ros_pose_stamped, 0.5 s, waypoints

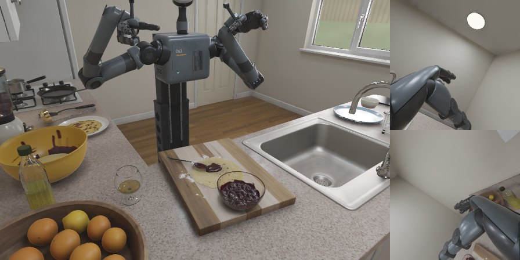R 484 -389 530, 93 36 -7, 34 -93 -15, 96, tips 17 -13 122, 29 106 123, 6 107 125, -13 40 67. L 563 -29 549, 55 -81 -21, -81 -47 -36, 96, tips 17 13 122, 29 -106 124, 6 -107 125, -18 -107 121. Camera 1288 -695 602, -76 48 -45, 53 85 1
right_pose: {position: {x: 0.4841, y: -0.3890, z: 0.5304}, orientation: {x: -0.728, y: -0.079, z: -0.659, w: 0.173}}
right_gripper: {position: 0.0960}
right_thumb: {thumb_x: 0.0168, thumb_y: -0.0130, thumb_z: 0.1218}
right_index: {index_x: 0.0291, index_y: 0.1060, index_z: 0.1235}
right_middle: {middle_x: 0.0056, middle_y: 0.1070, middle_z: 0.1246}
right_ring: {ring_x: -0.0131, ring_y: 0.0400, ring_z: 0.0670}
left_pose: {position: {x: 0.5630, y: -0.0295, z: 0.5489}, orientation: {x: 0.610, y: -0.483, z: 0.601, w: 0.185}}
left_gripper: {position: 0.0960}
left_thumb: {thumb_x: 0.0168, thumb_y: 0.0126, thumb_z: 0.1220}
left_index: {index_x: 0.0291, index_y: -0.1059, index_z: 0.1235}
left_middle: {middle_x: 0.0056, middle_y: -0.1069, middle_z: 0.1246}
left_ring: {ring_x: -0.0180, ring_y: -0.1070, ring_z: 0.1210}

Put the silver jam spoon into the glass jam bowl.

right_pose: {position: {x: 0.5143, y: -0.3448, z: 0.5046}, orientation: {x: -0.539, y: 0.065, z: -0.660, w: 0.520}}
right_thumb: {thumb_x: 0.0168, thumb_y: -0.0127, thumb_z: 0.1219}
right_ring: {ring_x: -0.0129, ring_y: 0.0400, ring_z: 0.0669}
left_pose: {position: {x: 0.5631, y: -0.0294, z: 0.5490}, orientation: {x: 0.610, y: -0.483, z: 0.601, w: 0.184}}
